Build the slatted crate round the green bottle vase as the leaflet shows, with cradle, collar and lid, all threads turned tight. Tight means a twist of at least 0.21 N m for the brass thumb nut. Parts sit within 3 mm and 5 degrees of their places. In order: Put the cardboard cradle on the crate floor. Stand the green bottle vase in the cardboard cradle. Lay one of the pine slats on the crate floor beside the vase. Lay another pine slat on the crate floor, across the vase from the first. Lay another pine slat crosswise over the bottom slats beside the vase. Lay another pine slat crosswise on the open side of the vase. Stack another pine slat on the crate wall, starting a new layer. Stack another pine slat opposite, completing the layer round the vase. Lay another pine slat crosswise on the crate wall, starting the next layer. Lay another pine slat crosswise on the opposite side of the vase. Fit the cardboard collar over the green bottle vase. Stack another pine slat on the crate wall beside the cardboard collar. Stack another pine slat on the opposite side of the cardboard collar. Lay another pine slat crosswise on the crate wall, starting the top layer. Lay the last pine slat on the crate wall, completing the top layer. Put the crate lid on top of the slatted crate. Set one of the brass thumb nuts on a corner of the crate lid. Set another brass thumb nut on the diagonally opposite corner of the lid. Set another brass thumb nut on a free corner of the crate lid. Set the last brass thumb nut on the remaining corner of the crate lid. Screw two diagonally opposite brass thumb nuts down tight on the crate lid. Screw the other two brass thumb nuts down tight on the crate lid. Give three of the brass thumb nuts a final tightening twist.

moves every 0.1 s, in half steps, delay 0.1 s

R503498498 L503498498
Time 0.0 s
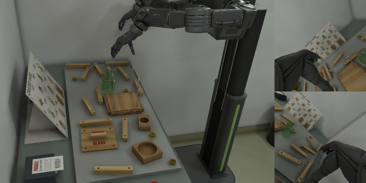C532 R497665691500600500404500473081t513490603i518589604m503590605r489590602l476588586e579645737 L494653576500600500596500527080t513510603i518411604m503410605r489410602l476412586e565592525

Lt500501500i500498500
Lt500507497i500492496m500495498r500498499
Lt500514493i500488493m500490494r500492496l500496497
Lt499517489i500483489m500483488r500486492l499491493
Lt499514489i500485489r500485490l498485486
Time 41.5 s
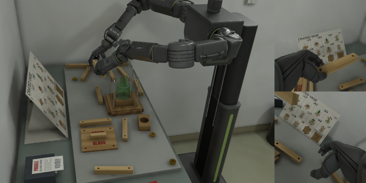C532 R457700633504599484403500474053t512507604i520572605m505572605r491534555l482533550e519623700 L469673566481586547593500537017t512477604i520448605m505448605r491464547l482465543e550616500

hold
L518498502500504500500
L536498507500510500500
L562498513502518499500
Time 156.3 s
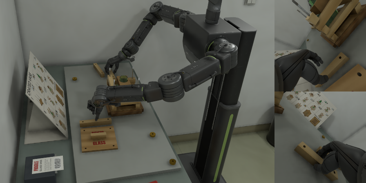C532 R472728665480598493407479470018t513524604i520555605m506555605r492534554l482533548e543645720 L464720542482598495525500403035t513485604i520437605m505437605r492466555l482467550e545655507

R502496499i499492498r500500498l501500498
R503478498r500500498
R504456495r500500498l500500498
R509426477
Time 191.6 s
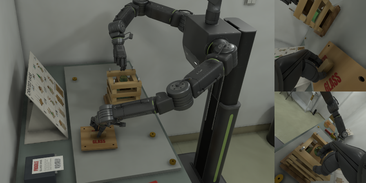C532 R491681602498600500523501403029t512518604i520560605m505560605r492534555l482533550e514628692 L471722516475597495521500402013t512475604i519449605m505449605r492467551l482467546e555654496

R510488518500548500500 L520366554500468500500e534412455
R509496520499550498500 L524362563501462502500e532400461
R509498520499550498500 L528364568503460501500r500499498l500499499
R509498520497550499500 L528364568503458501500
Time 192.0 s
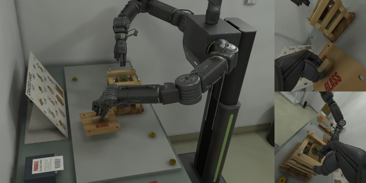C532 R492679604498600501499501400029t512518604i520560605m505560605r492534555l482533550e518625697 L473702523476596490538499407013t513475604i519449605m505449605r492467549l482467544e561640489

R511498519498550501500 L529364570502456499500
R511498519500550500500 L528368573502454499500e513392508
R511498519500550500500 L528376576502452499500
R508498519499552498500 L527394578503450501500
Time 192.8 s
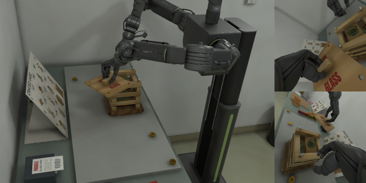C532 R495680611499600501447500415029t512518604i520560605m505560605r492534555l482533550e523622702 L481669546483597480578500437013t513475604i519449605m505449605r492465547l482465542e562610495

R511546519500550500500e492518496 L528494580502448499500
R510566518498550501500e485530489 L528500580503446501500
R510586518498550501500e479542488 L528504580501446502500
R510604518498550501500e474554479 L528510580501448502500
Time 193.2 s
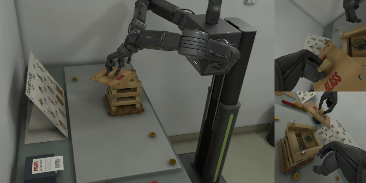C532 R496687614500600501426500433029t512518604i520560605m505560605r492534555l482533550e522626702 L485668559490597476592500461013t513475604i519449605m505449605r492465547l482465542e556603504

R510616518498552501500e470564477 L529514582500448500500
R510622518498552501500e467572467 L529518582500448500500
R510622518498550501500e471576464 L528518580500448500500e461490570
R511612516498544501500e475572466 L528520580500448500500e454484614
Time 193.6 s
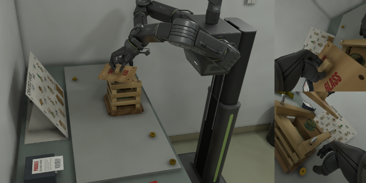C532 R497705616500600500411500455029t512518604i520560605m505560605r492534555l482533550e517636698 L489670571497597474599500489013t513475604i519449605m505449605r492465547l482465542e548600519

R509594513500536500500 L529522577500448500500t501483494r499499500e466474627
R508566509500526500500 L527520571498452501500e480462633
L524516559498462501500e489472612
L518510541498472501500e493486578
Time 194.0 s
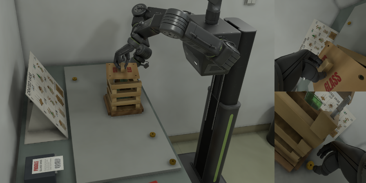C532 R497720619500600500404500473029t512518604i520560605m505560605r492534555l482533550e515645694 L493674583504597475599500516013t513475604i519449605m505449605r491464547l482465542e544596538

Le495496542
hold
hold
hold
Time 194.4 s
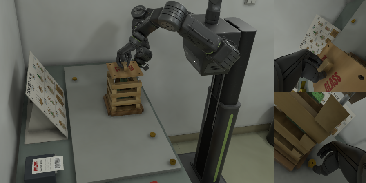C532 R498721619500600500403500475029t512518604i520560605m505560605r492534555l482533550e515645693 L495675587506596474597500525013t513475604i519449605m505449605r491464547l482465542e543595543

L503498501
hold
Rt500495500i500506500m500505500 L502500499503500501500
Rt500494500i500507500m500506500 L501506494507502503500
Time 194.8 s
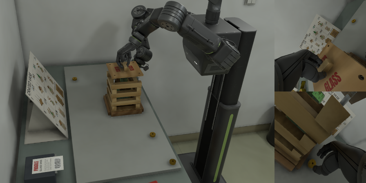C532 R498721619500600500403500475029t512518604i520560605m505561605r492534555l482533550e515645694 L495675587506596474597500525013t513475604i519449605m505449605r491464547l482465542e543595543

L502510492
L502514492505502504500
L502516496
L503520498
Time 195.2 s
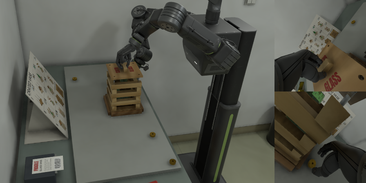C532 R498721619500600500403500475041t512513604i520567605m505566605r492534555l482533550e515645693 L494677586505597477597501524013t513475604i519449605m505449605r491464547l482465542e543596541

L503518501
hold
hold
hold
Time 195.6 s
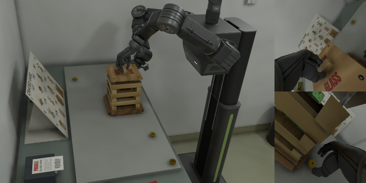C532 R498721619500600500403500475041t512513604i520567605m505566605r492534555l482533550e515645694 L494679587504597477597501524013t512475604i519449605m505449605r491464547l482465542e542598542

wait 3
L503498498
R502498496 L504498495
hold
hold
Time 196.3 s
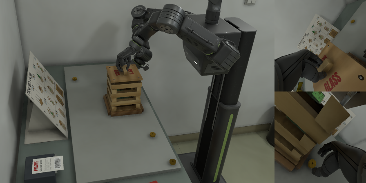C532 R498721619500600500403500475041t512513604i520567605m505566605r492534555l482533550e514645693 L495680586504597477597501524013t512475604i519449605m505449605r491464547l482465542e542598541

L503498498
hold
hold
R503520501 L503506501
R503540501 L502514499
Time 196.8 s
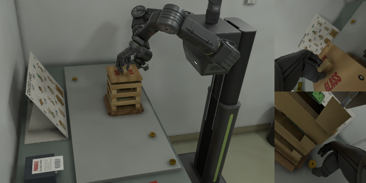C532 R498721619500600500403500475041t512513604i520567605m505566605r492534555l482533550e514645693 L495680586504597477597501524013t512475604i519449605m505449605r491464547l482465542e542598541

R503552501 L502520499
R503552501 L502520499t500483495i499509497
R504536499 L504514499e490518500
L504508499
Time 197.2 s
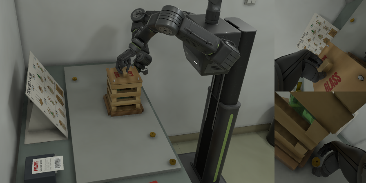C532 R497729619500600500403500475041t512513604i520567605m505566605r492534555l482533550e514650692 L494683586504597477597501524013t512475604i520449605m505449605r491464547l482465542e541600542

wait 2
R502500499
hold
Rt500504500i500497500m500497500 Lt500487496i499507498m500506498
Rt500506500i500495500m500495500 Lt500495499i500502499m500502499
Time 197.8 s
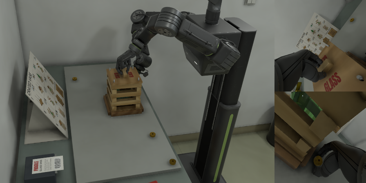C532 R498730619500600500403500475041t512513604i520567605m505566605r492534555l482533550e514651692 L495683586504597477597501524013t512475604i520449605m505449605r491464547l482465542e540601541

Ri500495500m500495500 Lt500501500i500499500m500499500
Rt500505500i500495500m500495500 Lt500501500i500499500m500499500
Rt500504500i500495500m500495500 Lt500502500i500498500m500498500
Rt500504500i500495500m500495500 Lt500502500i500498500m500498500
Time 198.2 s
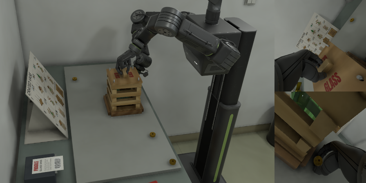C532 R498730619500600500403500475029t512519605i520560605m505560605r492534555l482533550e514651692 L495683586504597477597501524017t512477605i520447606m505447605r491464547l482465542e540601541

Rt500504500i500495500m500495500 Lt500505500i500494500m500494500r500501501l500500501
Rt500505500i500495500m500495500 Lt501506500i500492500m500493500l500501503
Rt500501500i500499500m500499500 Lt501504500r500501505l501502505
Rt501507498i499498499m500497498l501500499 Lr500501504l500501503
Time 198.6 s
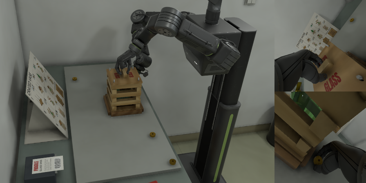C532 R498730619500600500403500475022t512521605i520556606m505556606r492534555l482533550e514651692 L495683586504597477597501524028t512482605i520441606m505441605r491465548l481466544e540601541

Rt501513496i499495498m500494497r500500497l501500498
Rt501516495i499493498m500493497 Lr500501503l500500501
Rl501500498 L502496499
Ri499493498m499492497r500500498l501500498 L502482499l501500501
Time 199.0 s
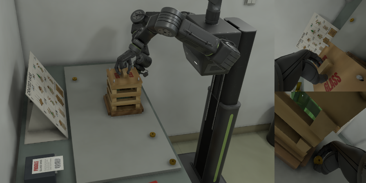C532 R498730619500600500403500475020t513523604i520556605m506556605r492534553l482533548e514651692 L495683586504597477597501524031t513483605i520439606m505439605r491466553l481467547e540601541

R503494501t501514496r500500498 L504466495r500500502l501500501
R501478504r500500498l500500498 L511456473l500500501
R500454510500502500500e507472517 L518456444503500501500l500500501
R500420510500504500500r500500498l500500498e510454525 L525468410504500502500l500500501
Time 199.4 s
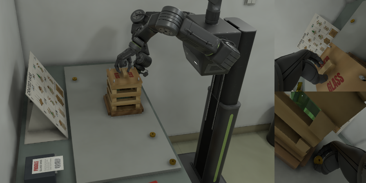C532 R497729619500600500403500475020t513523604i520556605m505556605r492534551l483533546e515649693 L495679585504597478597501524031t513483605i520439606m505439605r491467555l482467548e543598537

R502388506500508500500e511440526 L533482383507500503500
R506366498500510500500e506430520 L539492366508498502500l501500501
R509354489501514502500r500501498l500501499e499414503 L544496359508498502500
R513348484501516502500e494388485 L549498360508498502500
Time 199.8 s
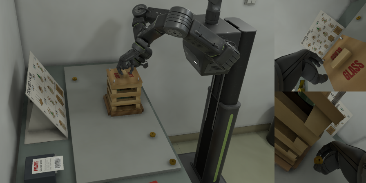C532 R497712620500600499402500479020t513523604i520555605m505556605r492534549l482533544e516639696 L499676567503598481597502524031t513483605i520439606m505439605r491467555l482467549e552595519

R514346481503516501500e497364471 L552500360507500500500
R515346480502518499500e507346461 L556500362507500500500e607532363
R516352477502520499500e519338453 L561500363507500500500e621556361
R522380468502530499500e517346425 L566502367508500502500e635580361
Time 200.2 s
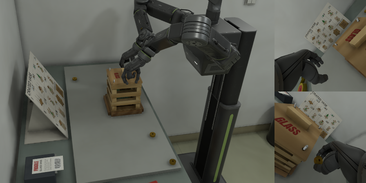C532 R499689618499600499401499488020t513523604i520555605m505556605r492534548l482534544e517618692 L507676546502599486597501524031t513483605i520439606m505439605r491467555l482467550e568598498

R528418456502540499500e510362394 L572504371508498502500e649600374
R530460448502548499500e499390367 L575516373508498502500e659624389
R529492446503550501500e495418358 L577530379507498500500e664642410
R526508453503544501500e495446372 L577548386507500500500e661654434
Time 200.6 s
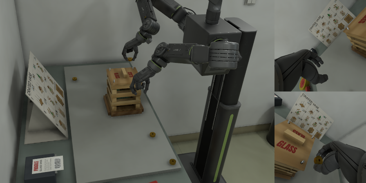C532 R503677611500600500400500508020t513523604i520555605m505556605r492534548l482534544e517599675 L518677526501600491597501525031t513483605i520439606m505439605r491467555l482467550e592616479

R522514465501534502500e498466397 L576564395506500501500e659652464
R515510480500522500500e499480435 L575580405506500501500
R509506492 L574590413
L573596419503498501500e630578520
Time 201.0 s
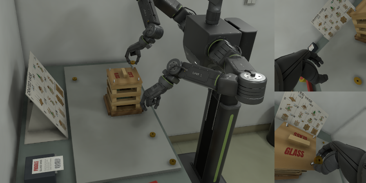C532 R506678605500600501403500526020t513523604i520555605m505556605r492534548l482534544e517594662 L529687509501600495597501524031t513483605i520439606m505439605r491467555l482467550e617638475

L572598421503498501500e617552529
L571600420503498501500
L573600419503498501500
L571600420506498501500e571502529
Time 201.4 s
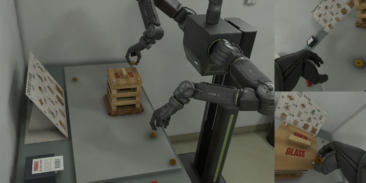C532 R506679605500600500404500527020t513523604i520555605m505556605r492534548l482534544e517594661 L540703497500600497597501525031t513483605i520439606m505439605r491467555l482467550e634645479

Rt500514496i499493498r500501499l500501499 L568596426
L559580438
L547562451503500501500
L530538470
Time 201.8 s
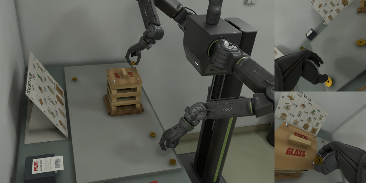C532 R506679605500600500404500527020t512523604i520555605m505556605r492535547l482535543e517594661 L550717485500600500597500525031t513483605i520439606m505439605r491467555l482467550e642645483

hold
hold
hold
hold
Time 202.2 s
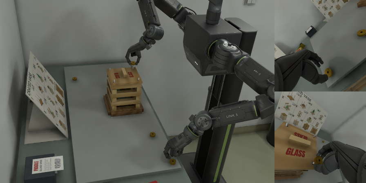C532 R506679605500600500404500527020t512523604i520555605m505556605r492535547l482535543e517594661 L552721482500600500597500525031t513483605i520439606m505439605r491467555l482467550e642644483

hold
hold
R501500504 L501498504
R502500506 L499498506
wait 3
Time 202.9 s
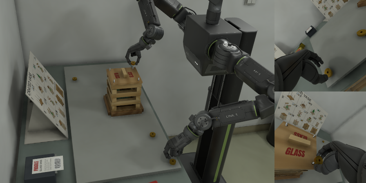C532 R506679605500600500404500527020t512523604i520555605m505556605r492535547l482535543e517595662 L552721483500600500597500525031t513483605i520439606m505439605r491467555l482467550e642644483

hold
R501504502e501496494 Lt500505500i500495500m500494500
R501510502e503492486
R501516502e504490481
R501516502e504490481
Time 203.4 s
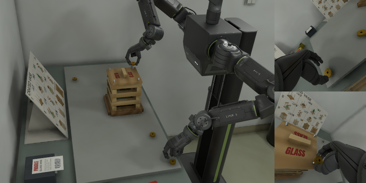C532 R506680605500600500404500527020t512523604i520555605m505556605r492535547l482535543e517594660 L552721483500600500597500525040t513487605i520434606m505434605r491467555l482467550e642644483

R502512503e504494485
R502506503
hold
hold
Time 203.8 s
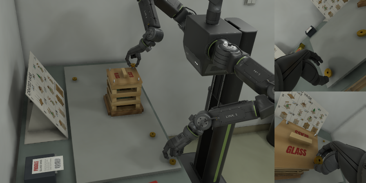C532 R506682605500600500404500527020t512523604i520555605m505556605r492535547l482535543e518593658 L552721483500600500597500525041t513487605i520434606m505433605r491467555l482467550e642644483

hold
R502506503e500498490 L502518503
R502512503e501494484 L501536502e475496488
R502514503e505490479 L501548502e464494483
